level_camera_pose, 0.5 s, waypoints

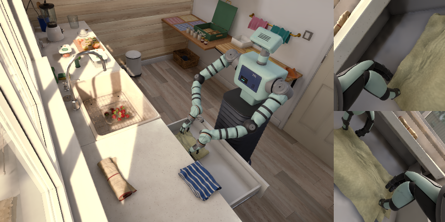R 214 1268 1167, 1 100 1, -83 2 -55, 30, tips 13 18 104, 18 60 106, 4 61 106. L 265 1267 953, 22 97 9, 91 -24 35, 32, tips 13 -17 104, 18 -61 105, 3 -62 105. Base. Camera 2063, 4 67 74, 100 -6 0
R553817542501600501417502445030t500500500i500500500m500500500 L566817488522597509591476535032t500500500i500500500m500500500 B500500500

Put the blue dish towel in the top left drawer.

R557797538493600495419492442039t500495500i500505500m500505500 L579794489494600498593506536040t500503500i500497500m500496500
